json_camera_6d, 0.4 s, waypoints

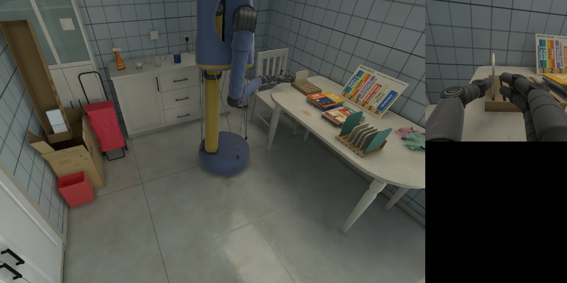R 761 -612 2153, 94 -15 31, 33 61 -72, 14, tips 0 -19 176, 15 18 178, -15 18 178. Base. Camera 1754, 1 -77 -64
{"arm": {"position": [0.761, -0.612, 2.153], "rotation": [0.082, -0.779, -0.622, 0.331, 0.609, -0.720], "gripper": 0.014, "thumb": [0.000, -0.019, 0.176], "index": [0.015, 0.018, 0.178], "middle": [-0.015, 0.018, 0.178]}, "base": [0.000, 0.000, 0.000]}

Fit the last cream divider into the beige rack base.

{"arm": {"position": [0.797, -0.624, 2.171], "rotation": [0.082, -0.778, -0.623, 0.322, 0.613, -0.722], "gripper": 0.014, "thumb": [0.000, -0.019, 0.177], "index": [0.015, 0.018, 0.178], "middle": [-0.015, 0.018, 0.178]}, "base": [0.000, 0.000, 0.000]}
